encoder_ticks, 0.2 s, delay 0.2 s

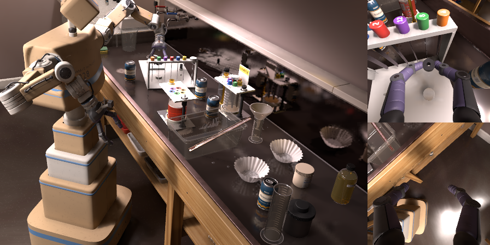R joints 102 81 -70 118 -84 4 -139, 414 -419 209, 54 17 -82, 3 -98 -18, 84, tips 0 -51 146, 0 50 146. L joints -4 111 -37 77 -20 80 126, 282 520 138, 21 -77 -61, -96 -26 0, 18, tips 0 18 145, 0 -17 145. Torso joints 470. Base. Camera 970 -1657 1059, -19 84 -50, 96 26 7
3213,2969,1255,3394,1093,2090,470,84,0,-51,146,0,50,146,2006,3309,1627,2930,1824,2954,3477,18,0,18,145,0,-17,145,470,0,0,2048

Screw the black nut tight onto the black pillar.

3213,2968,1255,3394,1093,2089,470,84,0,-51,146,0,50,146,2087,3436,1648,2909,1755,3096,3518,3,0,-2,136,0,11,131,470,0,0,2048
